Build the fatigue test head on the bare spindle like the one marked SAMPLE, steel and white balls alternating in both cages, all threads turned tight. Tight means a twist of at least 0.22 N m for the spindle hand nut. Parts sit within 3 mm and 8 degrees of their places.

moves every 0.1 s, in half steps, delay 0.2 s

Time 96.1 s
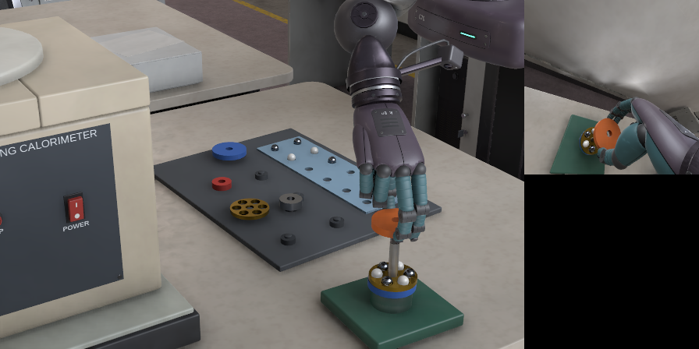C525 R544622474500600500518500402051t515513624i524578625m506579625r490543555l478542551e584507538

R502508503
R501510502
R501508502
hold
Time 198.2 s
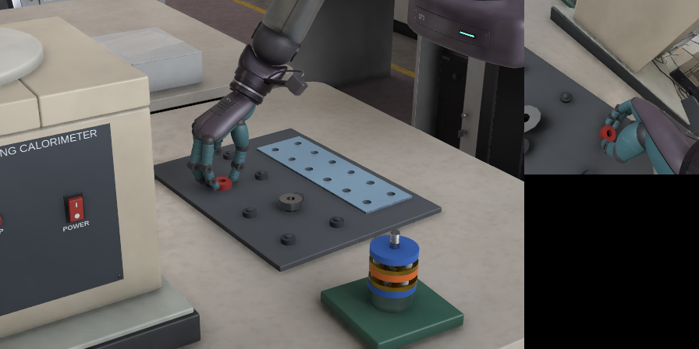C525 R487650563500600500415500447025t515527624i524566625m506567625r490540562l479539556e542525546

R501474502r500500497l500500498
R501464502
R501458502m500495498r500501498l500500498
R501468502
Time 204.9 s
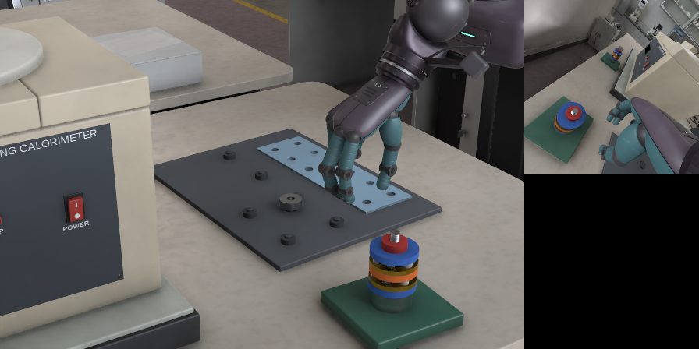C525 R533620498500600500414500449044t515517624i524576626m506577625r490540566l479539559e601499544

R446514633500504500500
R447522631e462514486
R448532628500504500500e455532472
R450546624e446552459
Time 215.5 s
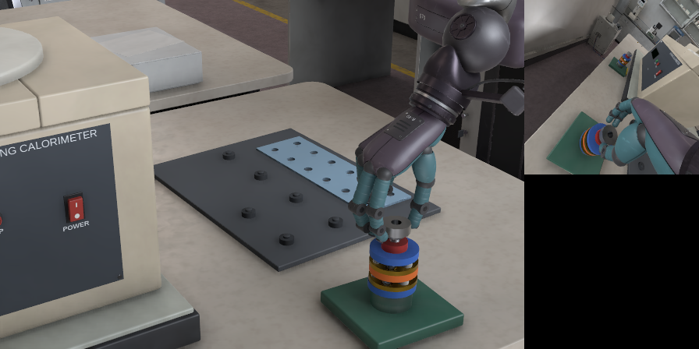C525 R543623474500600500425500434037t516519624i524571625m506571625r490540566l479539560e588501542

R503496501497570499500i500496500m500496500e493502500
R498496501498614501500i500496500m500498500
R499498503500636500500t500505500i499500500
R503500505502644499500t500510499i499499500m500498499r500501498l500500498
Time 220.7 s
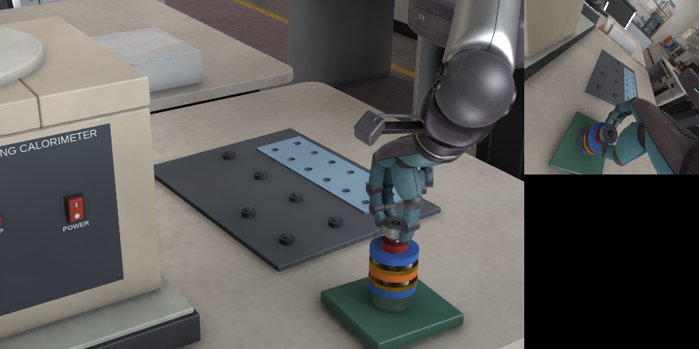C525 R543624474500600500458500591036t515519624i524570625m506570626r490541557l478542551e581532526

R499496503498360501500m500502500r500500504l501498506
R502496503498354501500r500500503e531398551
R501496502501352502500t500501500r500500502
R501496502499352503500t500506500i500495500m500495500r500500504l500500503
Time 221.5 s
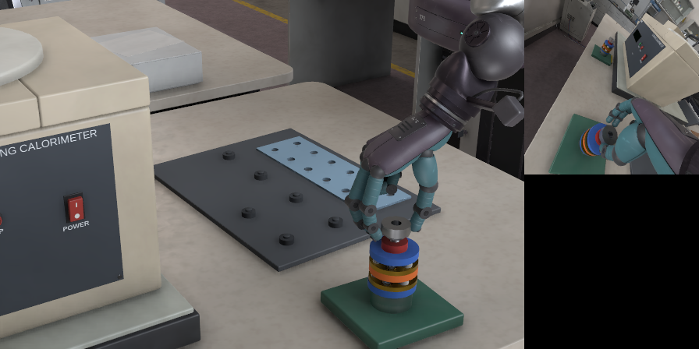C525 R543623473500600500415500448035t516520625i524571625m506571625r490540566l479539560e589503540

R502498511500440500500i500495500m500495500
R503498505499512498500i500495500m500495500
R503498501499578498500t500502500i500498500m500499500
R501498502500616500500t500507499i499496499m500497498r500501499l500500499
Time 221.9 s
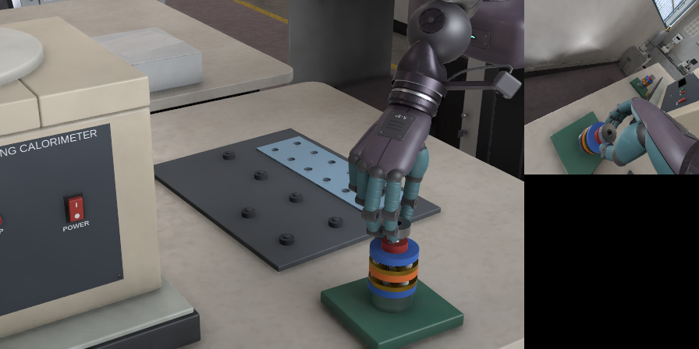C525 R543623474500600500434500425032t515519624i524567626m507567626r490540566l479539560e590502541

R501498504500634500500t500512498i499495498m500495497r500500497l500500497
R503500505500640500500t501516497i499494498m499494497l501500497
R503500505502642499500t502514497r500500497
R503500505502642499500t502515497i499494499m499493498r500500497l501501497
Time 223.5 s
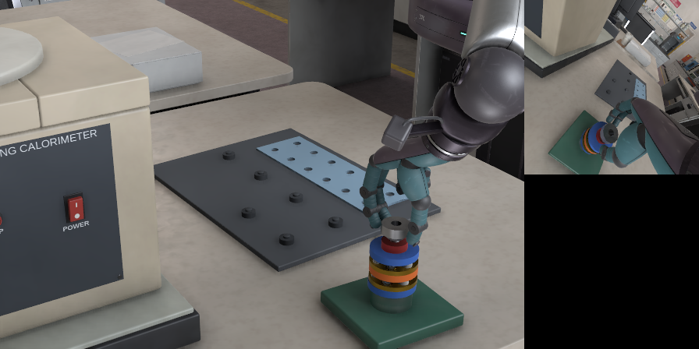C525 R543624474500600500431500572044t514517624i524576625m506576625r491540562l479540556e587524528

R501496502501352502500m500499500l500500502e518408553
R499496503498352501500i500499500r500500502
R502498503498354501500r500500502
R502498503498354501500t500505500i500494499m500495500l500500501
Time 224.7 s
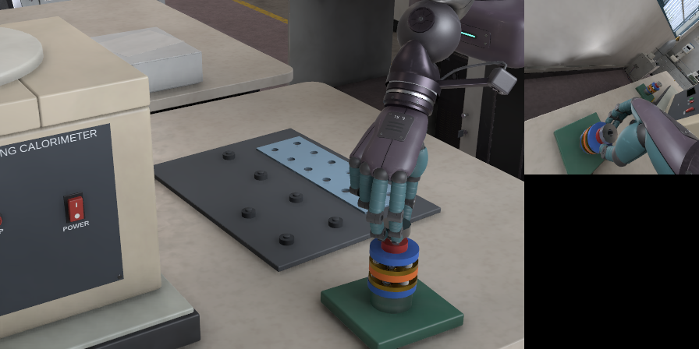C525 R543624474500600500451500413034t515519624i524568625m506568626r490540566l478539560e590502541

Rt501514497i499494498m500494497
Rt501511497i499494498r500500497
R499498503500518500500t501512497i499492498m500492498r500500497l501500497
R499498503500544500500
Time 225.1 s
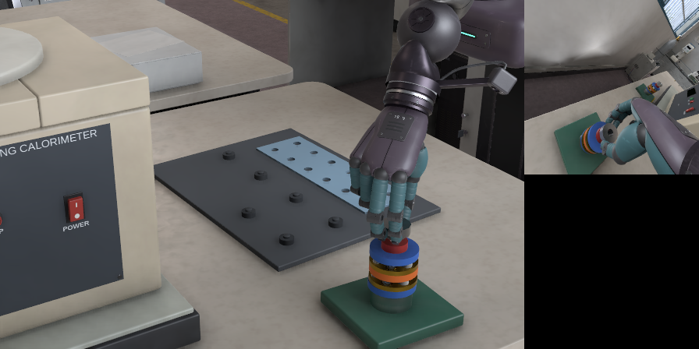C525 R543624474500600500451500413028t515525624i524568625m506568625r490540563l479539557e590502541

R498496501498580501500r500500497
R498498501498608501500r500501497l500500498e494508494
R499498503500628500500
R501498504500638500500
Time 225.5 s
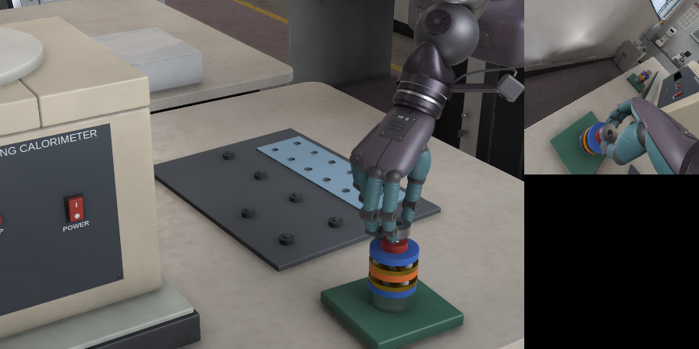C525 R543624474500600499423500436028t515524624i524567625m506567625r490540559l479539554e590502541

R501498504502642499500t501514497i499495499m500495498r500501498l500501498
R502498503502642499500
R502498503502642499500
R502498503502642499500t503515497r499501499l500501499
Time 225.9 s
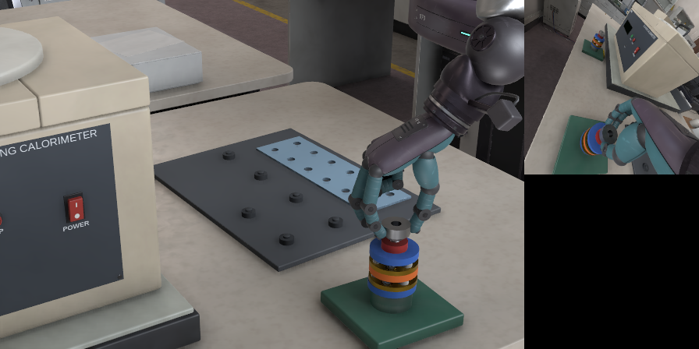C525 R543624474500600499400500510028t514523624i523566625m506567625r490541557l479540552e590510535

R502498503500642500500
R502498503500640500500t503513497i500496499e441616457
R502498503500618500500t501505499i500498499m500497499
R501498502501586497500t499499500i499500500m500499500r501499500l500499500
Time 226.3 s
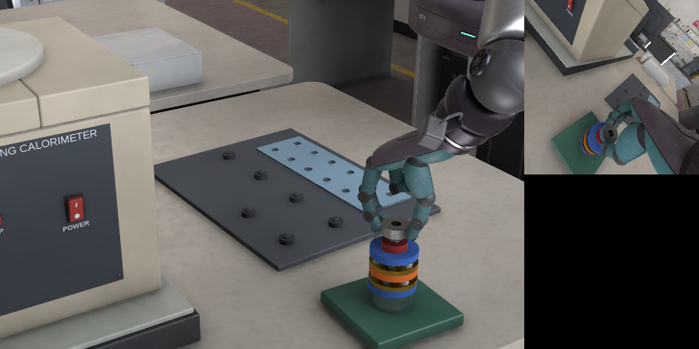C525 R543624474499600500438500579028t515524624i524567625m506568625r490542556l478541551e585526527

R501498502501530497500t499497500i499502500m500502500
R501498502499472498500t500495500i500504500m500504500
R501498502500420500500t501493500i500508500m500508500r500500503l501499503
R501498502498384501500t501496500i500507500m500507500r500499504
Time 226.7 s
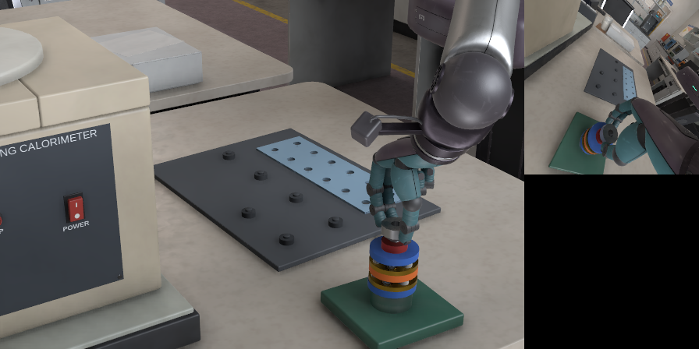C525 R543624474500600500464500593034t514521624i523570625m506570625r491541556l478540551e580533525

R499498503500364500500i500504500m500504500r499499507l501499506
R499496503500356500500e541394547
R501496504501352502500
R502496503498352501500t500503501i500498500m500497500r500501503l500500503
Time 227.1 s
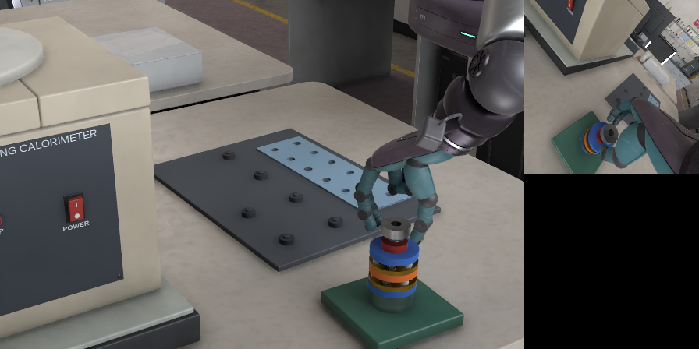C525 R543624474501600500412500548044t515517624i524576625m506577625r490540563l479539557e589518530

R504498502498352501500t500505500i500495500m500495500e501426552
R504498502498352501500m500495500r500500502
R504498502500352500500t500505500i500496500m500495500
R506500506500354500500t500499500i500496500m500495500
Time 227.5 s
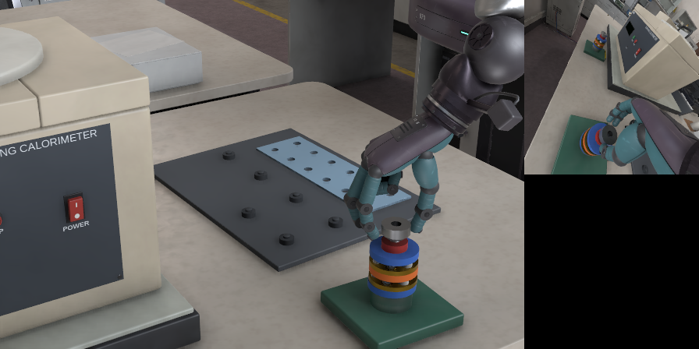C525 R543624474500600500406500467037t515520624i524572625m506572625r490540566l479539560e590504539

R504500509500404500500i500496500m500495500
R501500509500476500500i500496500m500495500
R502498503499550498500i500496500m500495500
R500496500499600498500t500504500i500499500m500498499
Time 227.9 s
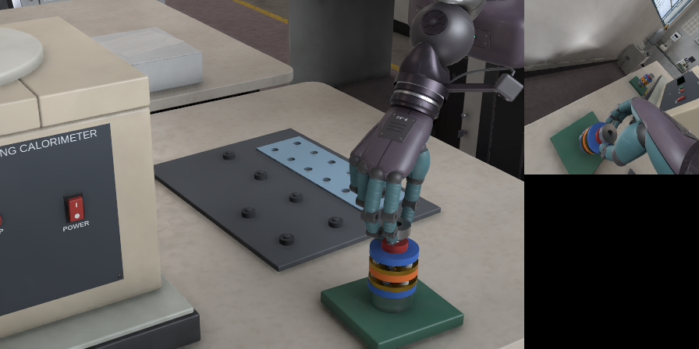C525 R543624474500600500441500419033t515519624i524568625m506567626r490540566l479539560e591502541

R499498503500626500500t501509499i500498499m500497498r500500498l500501498
R502498506500638500500t501514498i499496499m500495498r500500497l501500497
R504500507502642499500t501515497i499495499m500495498l501501497
R503500505502642499500t502515497i499494499m500493498r500500497l501501497
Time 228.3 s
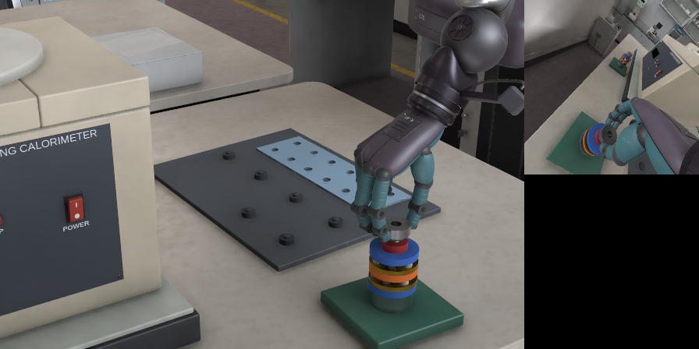C525 R543624474500600499402500479029t514522624i523565625m506565625r490540564l479539558e590505539

R503500505502642499500t502515497i499493498m499491497r500500497
R504498502502642499500l500500498
R504498502500642500500r500500497l500500498
R504498502500642500500t502513498i500495499m500492498
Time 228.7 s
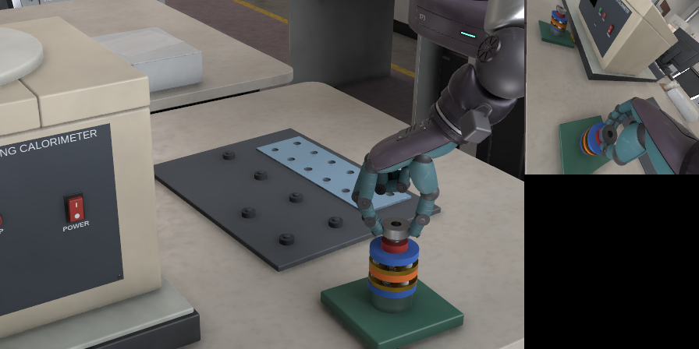C525 R543624474500600500412500548028t514523624i523565625m506565625r490540561l479540555e590517530

R504500502500620500500t501506499i500498499m500496499r500500499
R503500501501588497500t500499500i500501500m500500499r500500502l500500501
R503500501499530498500t500497500i499502500m500502500r500500502
R501500502499474498500t500495500i499504500m500504500
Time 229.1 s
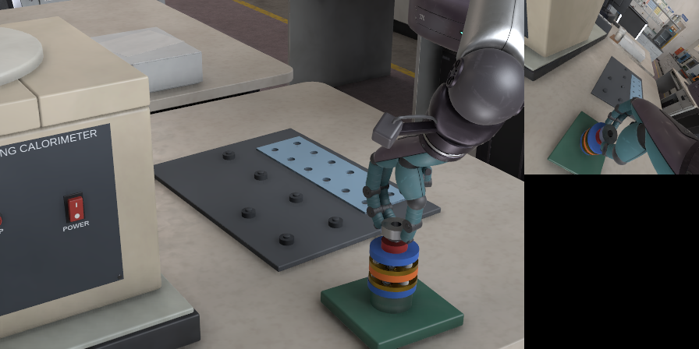C525 R543624474499600500464500593029t514523624i524566625m506567626r490540560l478540554e582534525

R503500501500420500500t501493500i500509500m500509500r500500502l500500502
R501498502500384500500t501497500i500510500m500509499l501499503e552410528
R499496503500364500500i500506500m500505500r500500502l501499504
R499496503500356500500r500500502
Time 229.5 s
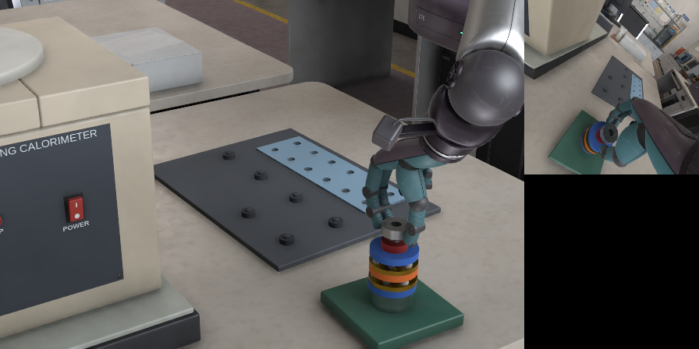C525 R543624474500600500431500572044t515517624i523576625m506576625r490540562l479539557e587527526

R499496503498354501500i500499500r500500502
R501496502498352501500r500500502l500500501
R502496503498352501500r500500502e500426550
R504498502498352501500t500503500i500498500m500497500
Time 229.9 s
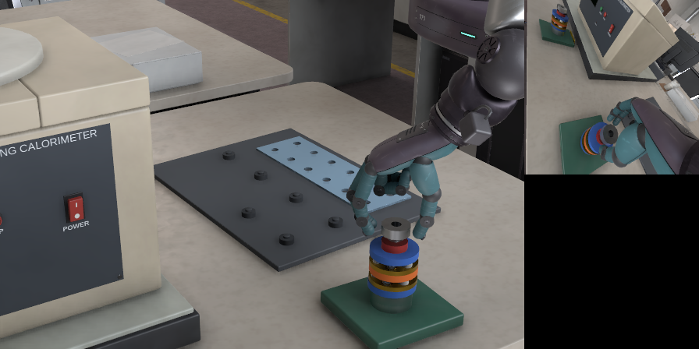C525 R543624474500600500400500508044t515517624i523576625m506576626r490540565l479539559e592510535

R503498505498354501500t500505500i500496500m500495500
R503500505500354500500t500505500i500496500m500495500
R505498508500386500500t500499500i500496500m500495500
R501498509500432500500t499499500i500496500m500495500
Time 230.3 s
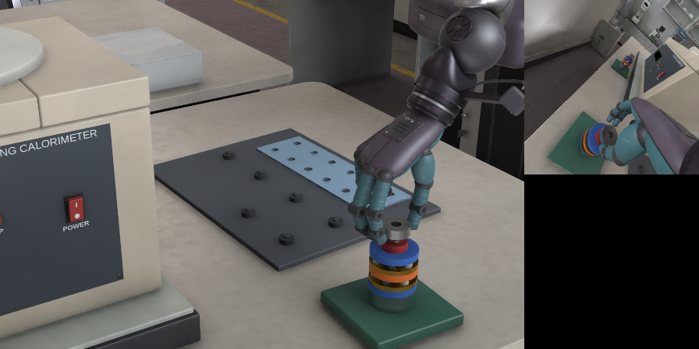C525 R543624474500600500435500424036t515520625i523572625m506571626r490540566l479539559e590502541

Rt500498500i500496500m500494500
Ri500496500m500499500
Rt500503500i500499500m500498499
Rt500509499i500498499m500496498r500501499l500500499
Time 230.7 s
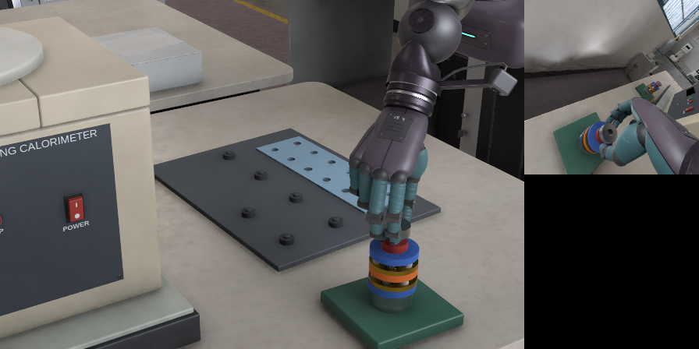C525 R543624474500600500451500413035t515519625i523569625m506569626r490540566l479539559e590502541

Rt501514498i500495499m500493498r500500497l501500497
Rt501513497i499494498m500493497
Rt501513497i499492498m500491497r500500497
R501498502500520500500m500491497r500500497l501500497
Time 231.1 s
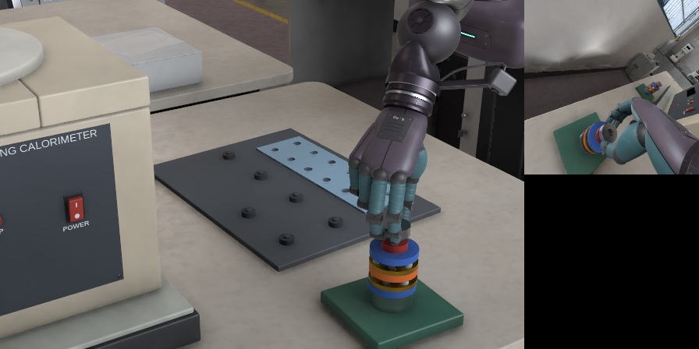C525 R543624474500600500451500413029t515525624i524569625m506568625r490540564l479539557e590502541

R501498502500546500500r500500497
R500498500500584500500i499493499r500500497e498500501
R500498500500614500500r500500497l500500498
R501498502500634500500e506528477
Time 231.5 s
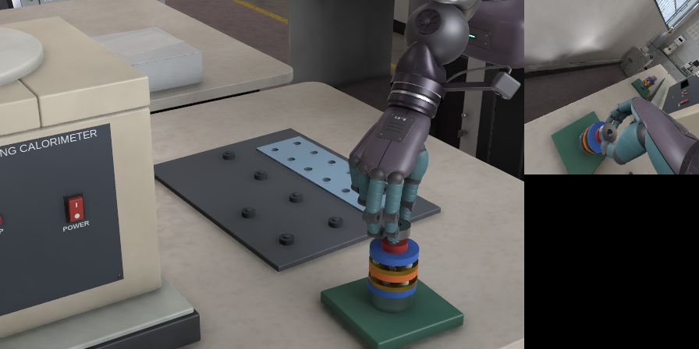C525 R543624474500600500434500425027t514524624i524567625m506566625r491540560l480539554e590502541

R502498503500644500500
R502498503500646500500t505514497i500496499m500495498r499501498l500501499
R504498502500648500500
R504498502500648500500e480594444
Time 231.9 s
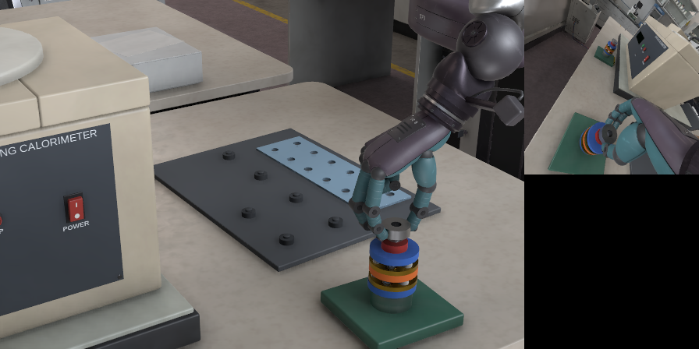C525 R543624474500600500400500493027t512523624i523566625m506565625r491540558l479539553e592508536

R503498501500648500500t506516496r500501499l500501499
R503498501499648498500
R500498500499644498500t505512498i499496499m500495499
R500498500501620497500t502505499i499498499m500497499
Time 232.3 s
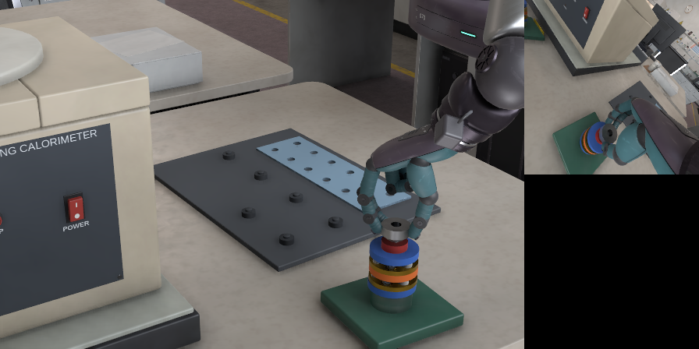C525 R543624474499600500429500570027t513525624i524567625m506566625r490541557l478541551e588523528

R498498501502584499500t500498500i500499500m500500499r500499500l500499501
R498498501502520499500t500496500i500502500m500502500
R498498501500454500500t500495500i500504500m500504500
R501498502497402499500t501493500i500508500m500508500r500499502l501499502
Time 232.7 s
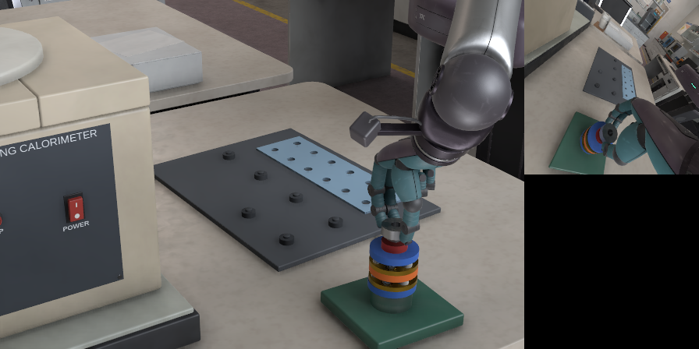C525 R543624474500600501474499597031t513523624i524568625m506568625r490540557l478540552e580537524

R501496502498372501500t502496500m500509499r500501505l501498503e559396531
R501496504500360500500m500506500r500500505l501499505
R501496504501354502500m500501500r500499504
R502496503501352502500r500501504
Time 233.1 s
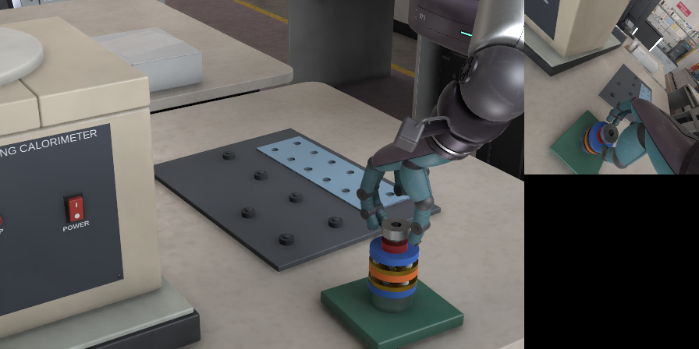C525 R543624474500600500423500564044t514517624i524576625m506577625r490540561l479538555e588522528

R504498502500352500500t501504500i500497500m500497500r500501504l500500503
R502498503500352500500t500505500i500495500m500496500
R502498503500352500500m500496500
R502498503498352501500t500498500i500496500m500496500
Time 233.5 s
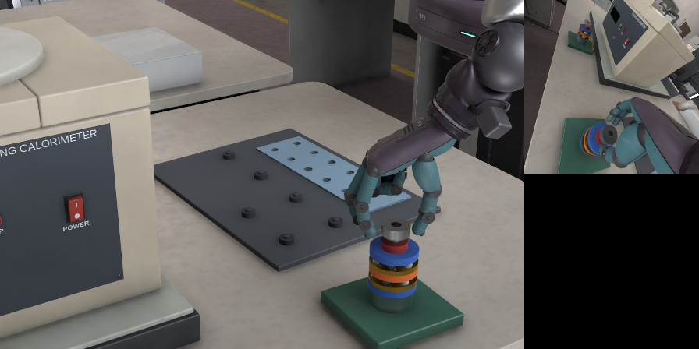C525 R543624474500600500401500485040t515519624i524573625m506575625r490541566l479539559e592507537

R503498505500358500500i500496500m500496500
R505500508499412498500i500496500m500496500
R503498508499484498500i500496500m500496500
R501498502497558499500i500496500m500496500e502502499
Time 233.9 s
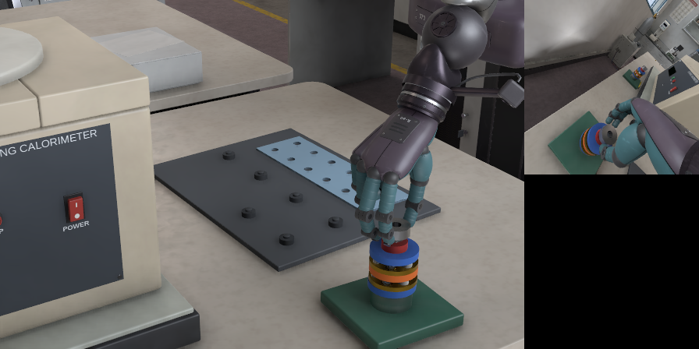C525 R543624474500600500441500419036t515518624i524568625m506569625r490541566l479539560e589502541

R500498500498606501500i499500500m500496500
R499498503500632500500m500496500
R500498507500642500500t500504500i499499500m500499500
R504500507502646499500t501509499i500495499m500498499r500500498l500501498
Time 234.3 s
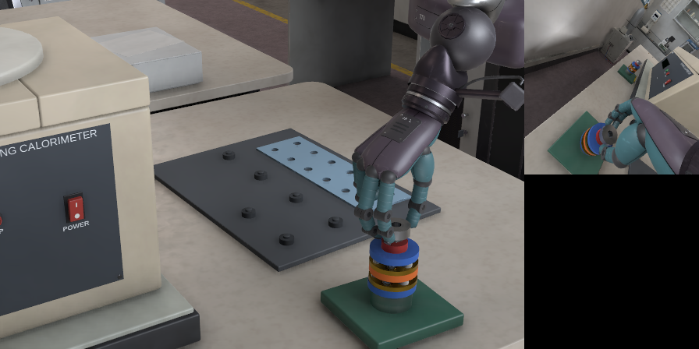C525 R543624474500600499411499454034t515518624i523567625m506566625r490541566l479539560e590503540

R506500506502648499500t501514498i500492498m500496498r500500497l501500497
R505500504502648499500t501514498m500495498l501501497e480596444
R505500504501646497500t501513498i499493498m500492497r500500497l501501497
R503500505501646497500r499500497
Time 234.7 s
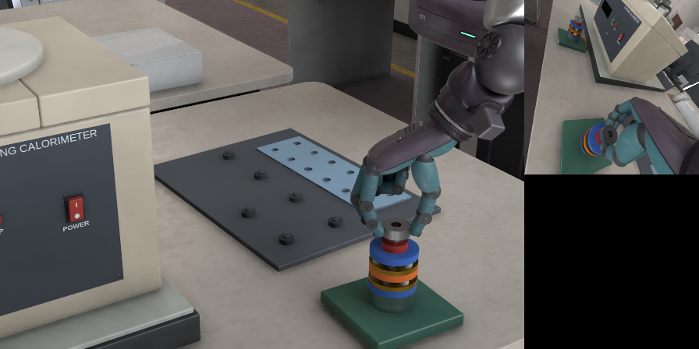C525 R543624474499600500411500545027t514523624i524564625m506566625r491541563l479539557e591515532

R504500502501644497500t502510499i499494499m499492498
R504500502502618499500t501504499i500497499m500497499r500500501
R504500502502582499500t500499500i500501500m500501500l500499501
R503500501500518500500t500497500i500503500m500503500
